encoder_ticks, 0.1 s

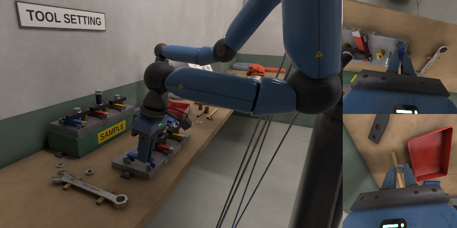R joints 7 27 66 0 -93 -97, 593 -279 79, 1 0 -100, -100 0 -1, 25. L joints 11 -21 118 2 -86 -11, 347 260 62, 20 0 -98, 0 100 0, 13. Torso joints 826. Base. Camera 46 718 375, 41 -85 -33, -90 -44 3
2128,2351,2803,2047,995,945,25,2177,1811,3390,2074,1075,1921,13,826,0,0,2048

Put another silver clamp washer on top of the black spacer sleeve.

2074,2276,2945,2048,925,998,19,2178,1811,3391,2074,1075,1921,8,826,0,0,2048
